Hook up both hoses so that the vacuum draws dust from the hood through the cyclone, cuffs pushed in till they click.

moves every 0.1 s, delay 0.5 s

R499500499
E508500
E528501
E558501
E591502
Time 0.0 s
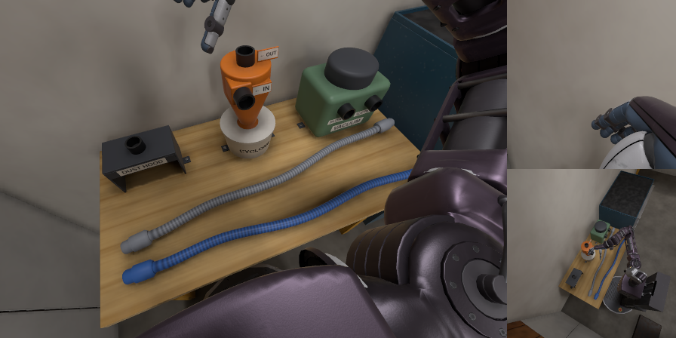C558 R483524315431568476452481585081t513490603i518589604m503590605r489590602l476588586e582536313 E476558

E622503
E645504
E660504
E663504
E657504
E640504
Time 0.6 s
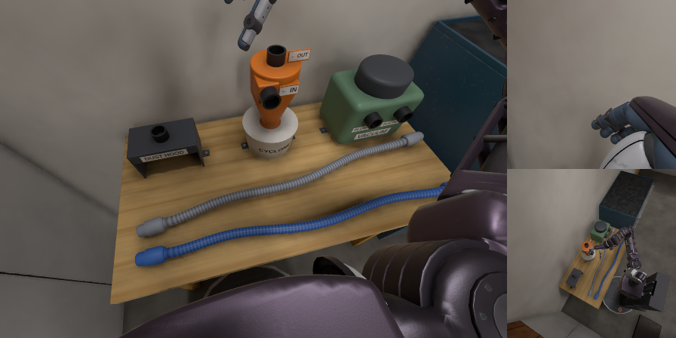C558 R499524317428568488468481593081t513490603i518589604m503590605r489590602l476588586e595536297 E487558

E616503
E582502
E548501
hold
hold
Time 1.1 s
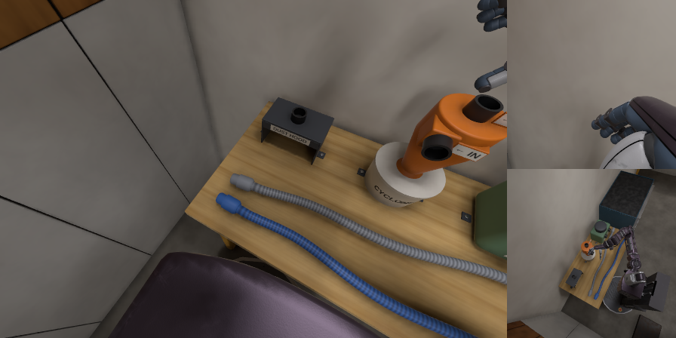C559 R561524294441568543543481588081t513490603i518589604m503590605r489590602l476588586e614536211 E532559

hold
hold
hold
hold
E497499
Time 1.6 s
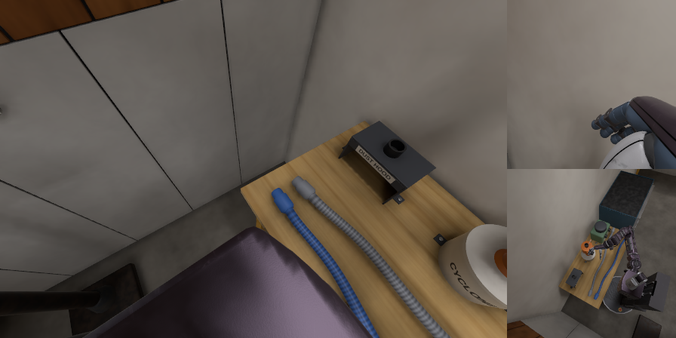C560 R581524263464568564576481562081t513490603i518589604m503590605r489590602l476588586e596535166 E556560

E481497
E453493
E419489
E386485
E362481
E347479
E344478
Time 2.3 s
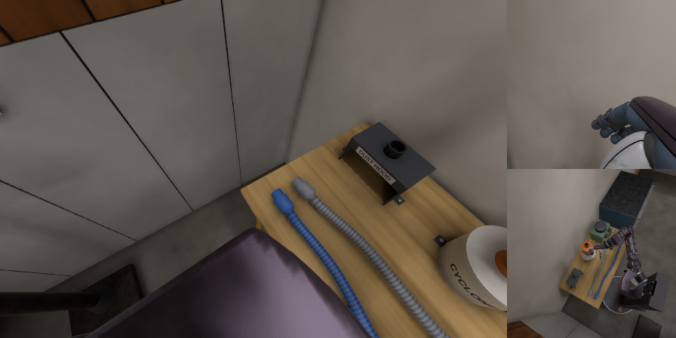C560 R581524265463568563574481564081t513490603i518589604m503590605r489590602l476588586e597536168 E555560

E352479
E372482
E401486
E436491
hold
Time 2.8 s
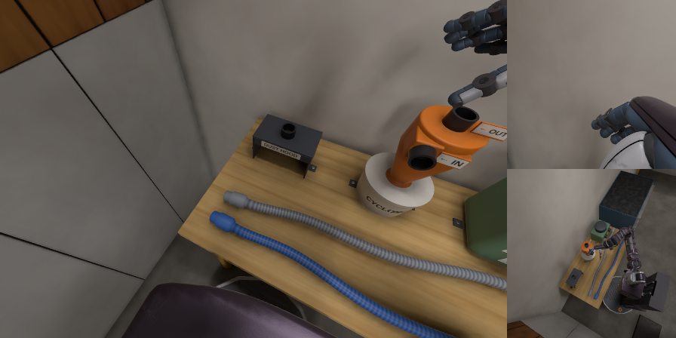C555 R546525303433568529523481596081t513490603i518589604m503590605r489590602l476588586e616537234 E519555

hold
hold
hold
hold
hold
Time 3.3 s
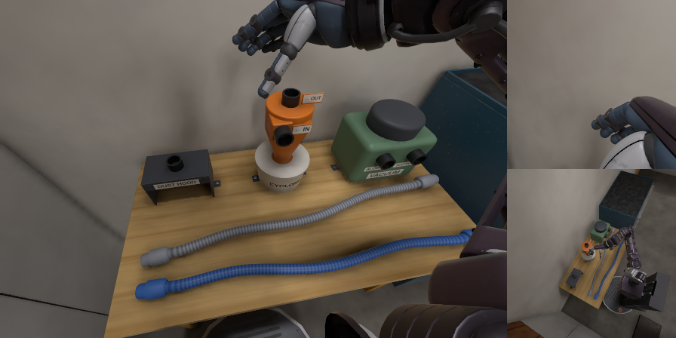C550 R499527315428568488468481593081t513490603i518589604m503590605r489590602l476588586e595539294 E487550

hold
R499496499e501497499
R499490499e501491499
R499482499e500483500
R499475499e500477500
R499470500e499473500
R499473500e500476500
R499476499e500477500
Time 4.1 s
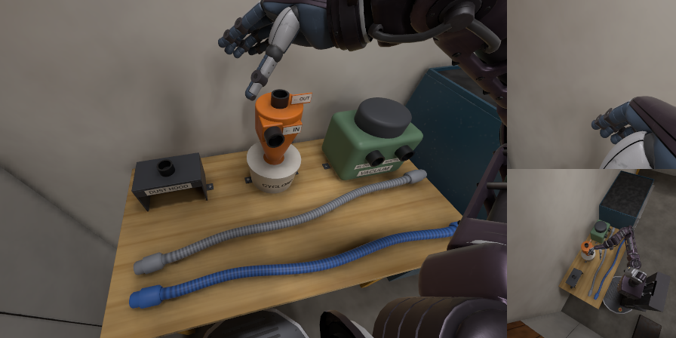C550 R496527314428568486465481592081t513490603i518589604m503590605r489590602l476588586e593539297 E485550

R499477499e501477499
R499477499e501476499
R499476499e501476499
R498476499e501476499
R498479500e502479499
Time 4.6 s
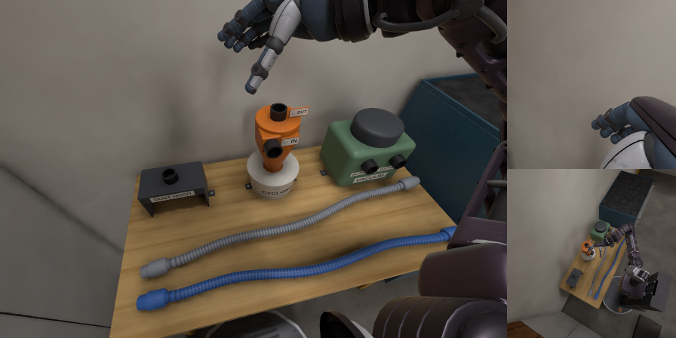C550 R496525315428568486465481592081t513490603i518589604m503590605r489590602l476588586e593538297 E485550

R499487500e502484498
R499495499e503493498
hold
hold
hold
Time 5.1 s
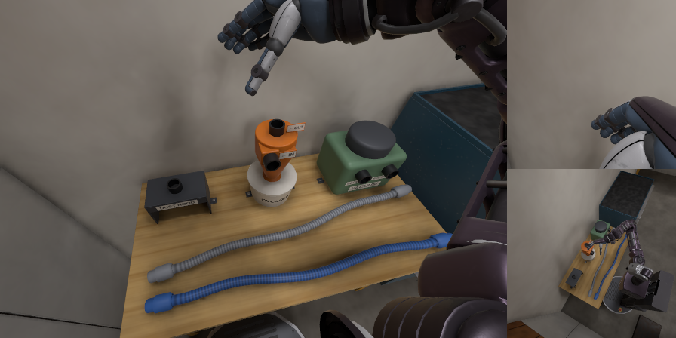C550 R496525314428568486465481592081t513490603i518589604m503590605r489590602l476588586e593538297 E485550

hold
B499502500
B497508499
B494519498
B491531497
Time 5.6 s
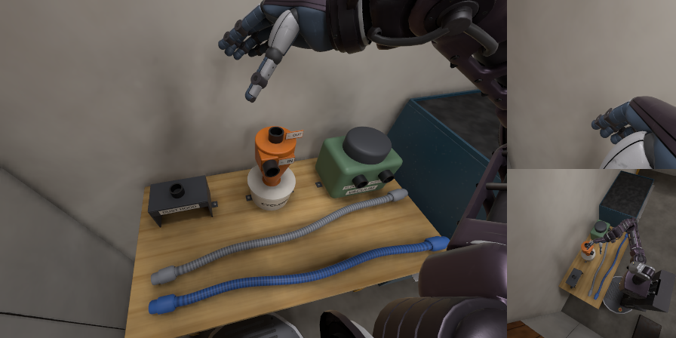C550 R496527314428568486465481592081t513490603i518589604m503590605r489590602l476588586e593539297 E485550

B487541497
B484550496
R499499498 B481557495
B480563494
B479566494
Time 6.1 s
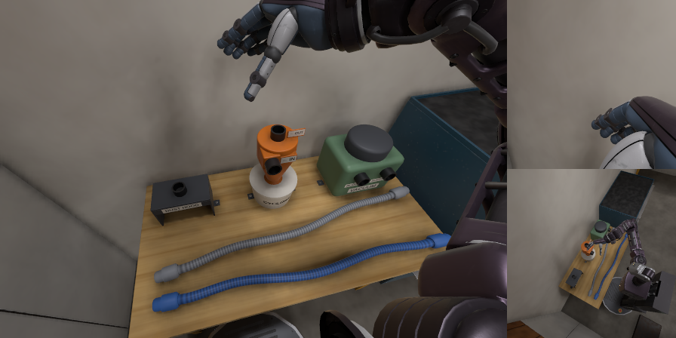C550 R496527314428568486465482592081t513490603i518589604m503590605r489590602l476588586e593539298 E485550

B479567495
B480565495
B480562495
B482558495
B484549496
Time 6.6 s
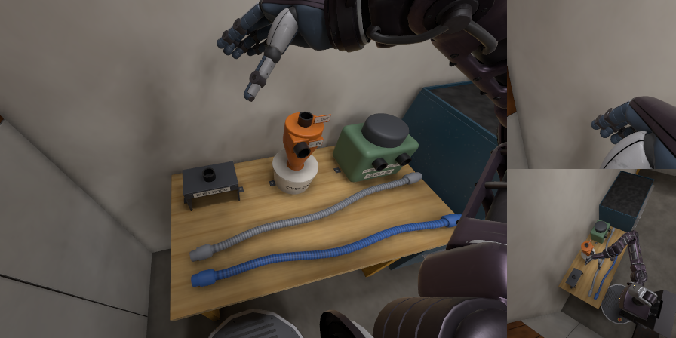C550 R496527314428568486465481592081t513490603i518589604m503590605r489590602l476588586e595539300 E485550

B487541496
B490530497
B494519498
hold
hold
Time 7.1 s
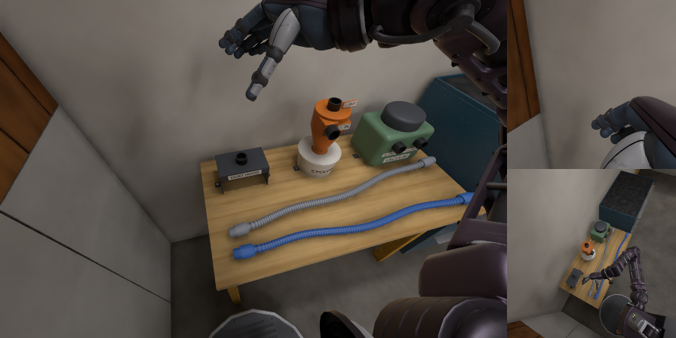C550 R497527315428568486465481592081t513490603i518589604m503590605r489590602l476588586e596539299 E485550

hold
hold
hold
hold
R498500499499500500500
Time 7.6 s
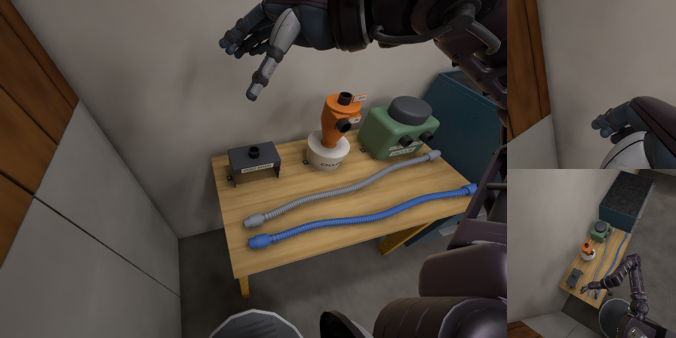C550 R497527315428568486465481592081t513490603i518589604m503590605r489590602l476588586e594539297 E485550

R498501498496499502500
R495503495491498505500
R491505491484497508500
R487506488476496510500
R485506485468495513500e498517505
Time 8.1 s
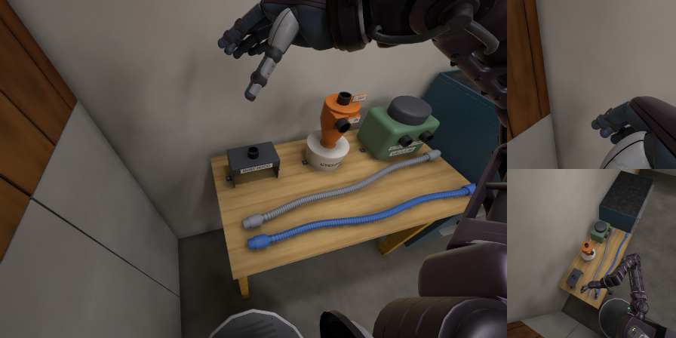C550 R496527314428568486465481592081t513490603i518589604m503590605r489590602l476588586e593539297 E485550

R485504485461495516500e498522505
R486501485454495518500e498525505
R488497488447496520500e497526502
R490494494439497520500e498529501
R494492503433497520500e498533499
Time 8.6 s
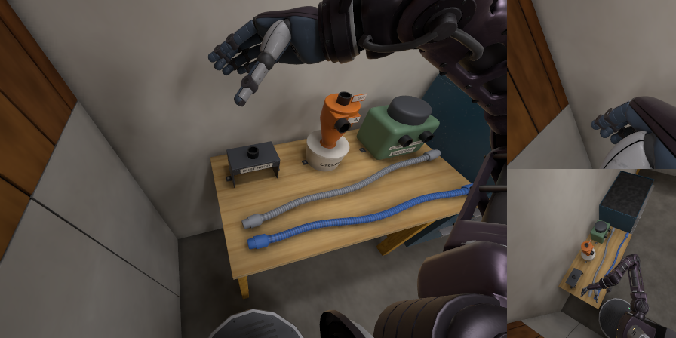C550 R492529309421549463461506592081t513490603i518589604m503590605r489590602l476588586e593543299 E485550

R499493514427498521500e499535495
R503496526421498521500e500537492
R507505538418499520500e500538489
R511517549415499520500
R515532556413499521500
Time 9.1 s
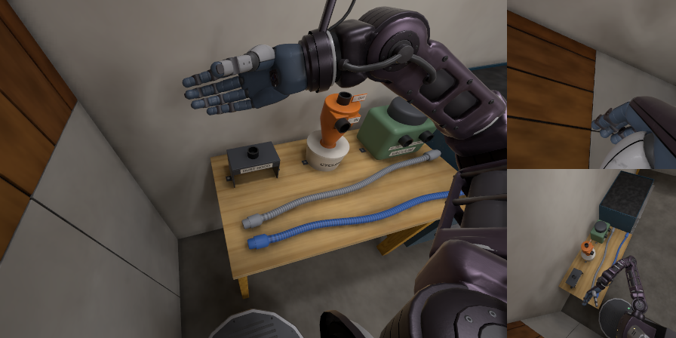C550 R487525305420473447444564552081t513490603i518589604m503590605r489590602l476588586e591557300 E485550

R519549557412500522500
R521566554412501522500
R523582546412502523500
R523592533416504523500
R523598519419506523500
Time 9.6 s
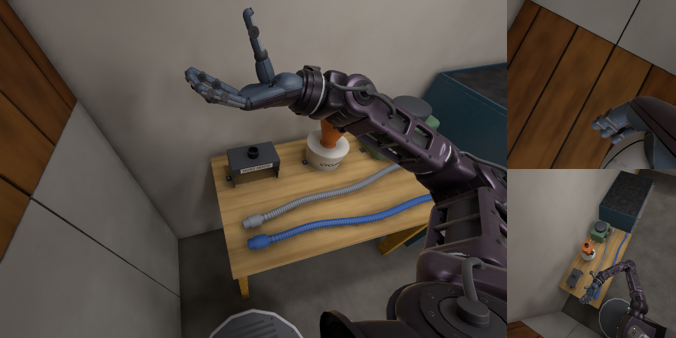C550 R491526325439424524422552465081t513490603i518589604m503590605r489590602l476588586e591572296 E485550

R523599505424509522500
R523597492428511521500
R521590480434512519500
R519578472441512517500
R516567468448512514500
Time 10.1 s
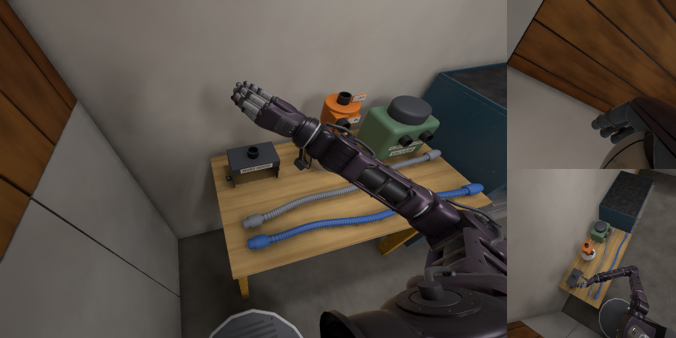C550 R503566350459505591421449467081t513490603i518589604m503590605r489590602l476588586e593588283 E485550

R514556468455512511500
R511545470463511508500
R509533474472509506500
R506522480480506505500
R503513487487503503500
